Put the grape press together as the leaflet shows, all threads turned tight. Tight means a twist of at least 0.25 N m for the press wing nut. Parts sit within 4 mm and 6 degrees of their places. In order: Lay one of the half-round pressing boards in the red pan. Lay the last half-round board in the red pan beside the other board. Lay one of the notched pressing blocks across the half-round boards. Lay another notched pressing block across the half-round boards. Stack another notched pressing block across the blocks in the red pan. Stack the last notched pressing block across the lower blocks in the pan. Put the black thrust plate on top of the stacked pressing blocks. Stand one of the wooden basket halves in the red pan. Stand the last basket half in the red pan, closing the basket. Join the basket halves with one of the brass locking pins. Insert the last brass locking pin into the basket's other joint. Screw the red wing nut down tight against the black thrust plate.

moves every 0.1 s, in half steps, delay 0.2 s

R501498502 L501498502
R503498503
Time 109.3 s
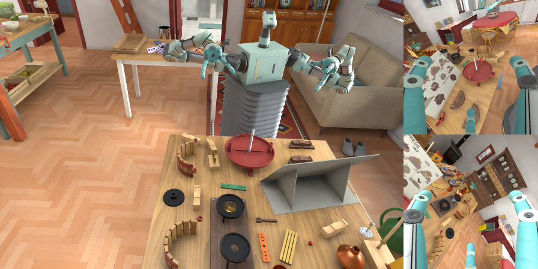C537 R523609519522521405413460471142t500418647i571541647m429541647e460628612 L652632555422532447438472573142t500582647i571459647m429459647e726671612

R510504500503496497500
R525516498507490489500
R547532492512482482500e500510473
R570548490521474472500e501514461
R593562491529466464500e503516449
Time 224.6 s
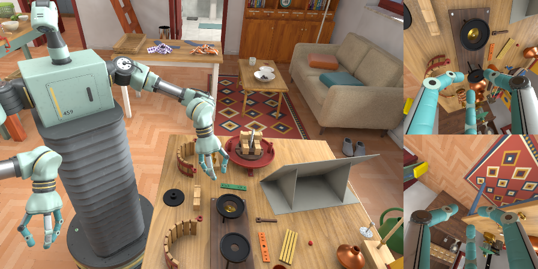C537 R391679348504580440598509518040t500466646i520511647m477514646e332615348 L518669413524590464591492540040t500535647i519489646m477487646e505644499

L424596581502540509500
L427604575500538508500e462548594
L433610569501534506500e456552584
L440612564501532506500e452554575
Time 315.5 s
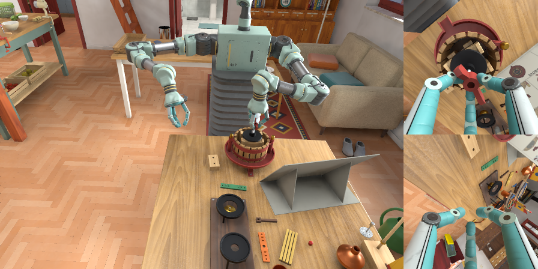C537 R481668489531577444537436432024t500480646i517510646m483510647e418616576 L572676503503600501600497493021t500520645i516490645m486491645e638635513

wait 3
L503498503
hold
hold
L505504503e499518504
L505510503501500502500
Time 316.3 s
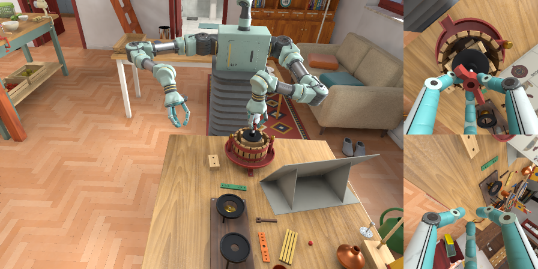C537 R481668489531577444537436433024t500480646i517510646m483510647e418616576 L571677504502600501600498493021t500520645i517490645m487491645e637635513

L505514503
L504514501
L502512500
L501512502500504500500
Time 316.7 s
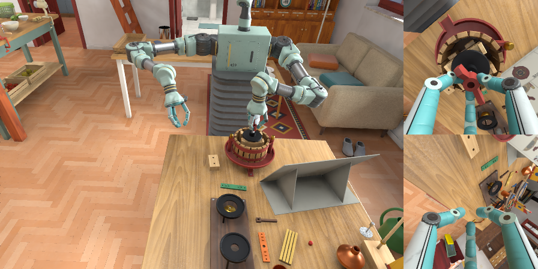C537 R481668489531577444537436433024t500480646i517510646m483510647e418616576 L571679504501600502600499493021t500520645i517490645m487491645e637638514

L501508502500520500500
L501504504500544500500m528518478e496506501
L503500507500582500500e496504501
L503500507500614500500e496504501
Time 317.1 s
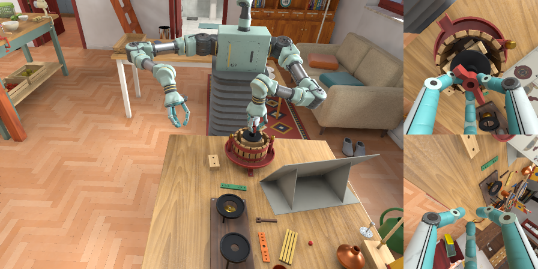C537 R481668489531577444537436433024t500480646i517510646m483510647e418616576 L571681503501600502599499489021t500519645i517490645m487491645e637640515

L503500507500638500500e496504501
L503500507500650500500e498504501
L503500507498654500500e502502500
L504500507498656500500e501506502
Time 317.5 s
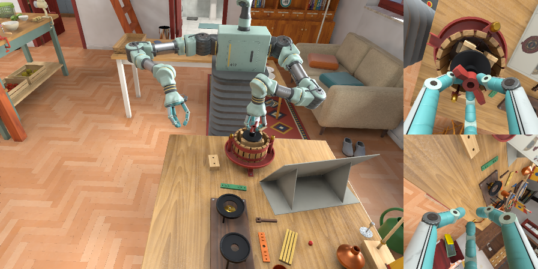C537 R481668489531577444537436432024t500480646i517510646m483510647e418616576 L571681504502600500578499437021t500519645i517490645m486491645e637640515

L504500507498656500500e501512504
L504500507500656500500e503514505
L507500506500656500500t501472483m529516478e505512505
L507500506500654500500e505512505
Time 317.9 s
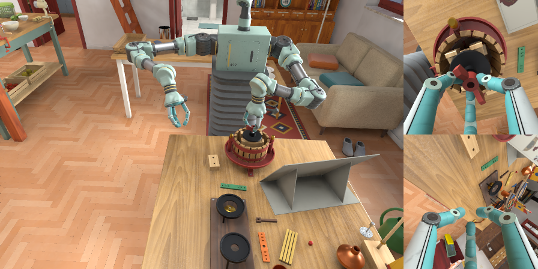C537 R481668489531577444537436432024t500480646i517510646m483510647e418616576 L571681504502600498508498400021t500519645i517490645m486492645e637641515

L507500506498654500500e504514507
L507500504498650500500e504516507
L507500504498636500500e504512507
L507500504500616500500e503510505
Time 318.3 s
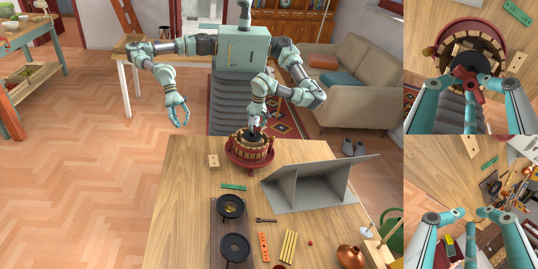C537 R481668489531577444537436433024t500480646i517510646m483510647e418616576 L571681505500600497433498426021t500519645i517490645m487491645e638642515

L505500503500588500500e501508504
L505500503500564500500t501472483i471522476m528516479
L505500503500538500500
L503500503500520500500
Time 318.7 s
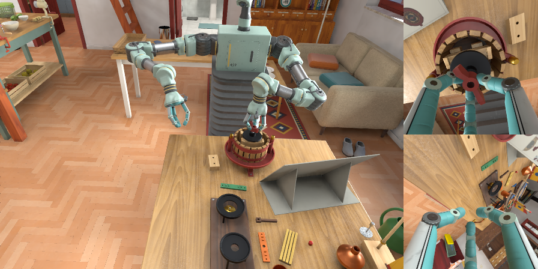C537 R481668489531577444537436433024t500480646i517510646m483510647e418616576 L572681505498600498403498477021t500519645i517490645m487491645e639643516

Lt501472483i471521477
hold
hold
hold
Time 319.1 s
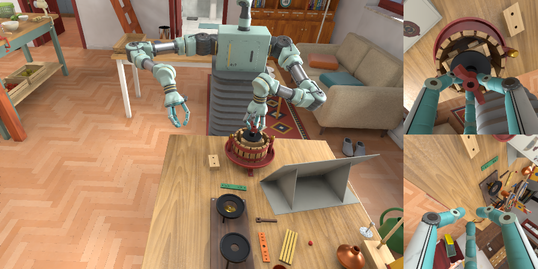C537 R481668489531577444537436433024t500480646i517510646m483510647e418616576 L572681505498600498401498489021t500519645i517490645m487491645e639644517

L502500500t500485493i484512491m515508492
L502498499t500501500i499500500m501500500
L510490511t500502500i501500500m499499500
L519482525500498500500t500502500i502499500m498499500
L531482544500486500500t500502500i503499500m497498500
L542486559500472500500t500506500i506496500m490495501
L543492561500460500500t500516500i514492501m483491501
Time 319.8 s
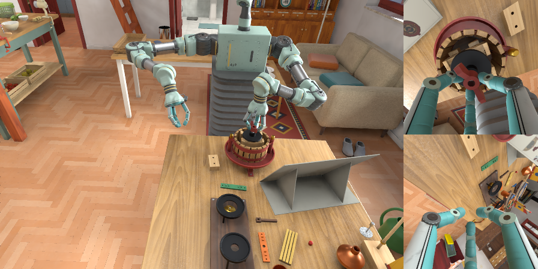C537 R481668489531577444537436433024t500480646i517510646m483510647e418616576 L573680505498600498401498490026t500524646i520489646m485491645e640643516

L543496555500454500500t500527499i520488501m477487501
L549498544500454500500t500528497i518489500m480489500
L559498530500454500500t500515499
L564498509500454500500t500500501
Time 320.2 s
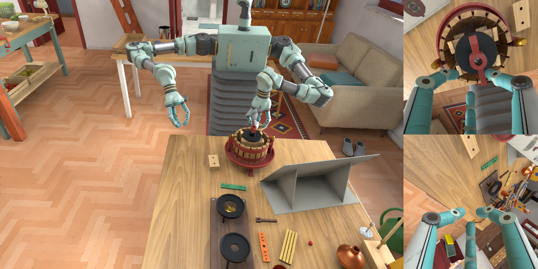C537 R482668489531577444537436433024t500480646i517510646m483510647e418616576 L578679514498600497404498473059t500541647i531482647m470482647e647639517

L560498487500454500500t500493502
L544498463500454500500t500491501
L520500447500454500500t500493500
L487500442500454500500t500495500
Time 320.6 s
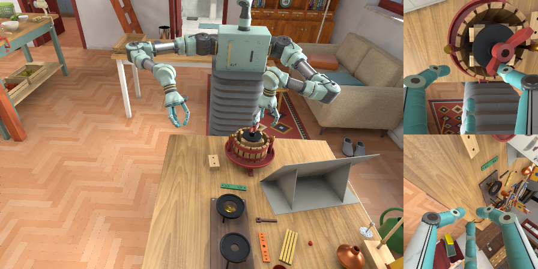C537 R481668489531577444537436433024t500480646i517510646m483510647e418616576 L587679517499600497413498451086t500555646i543475646m458475646e656636521

L457500445500452500500
L430498463500452500500
L415498486500452500500t500502500e415488460
L410498518500454500500t500503500
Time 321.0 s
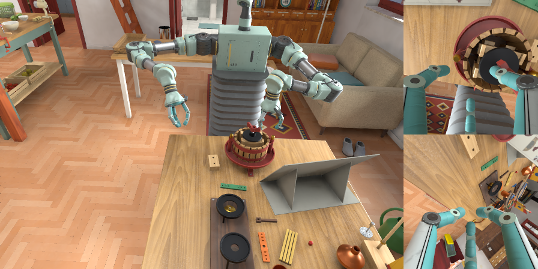C537 R482668489530577444537436433024t500480646i517510646m483510647e418616576 L587679509500600497427498431081t500546647i543475646m457475646e655634520

L413498546500454500500t500504500
L432498571500454500500t500504500
L456498584500454500500t500504500
L488500588500454500500
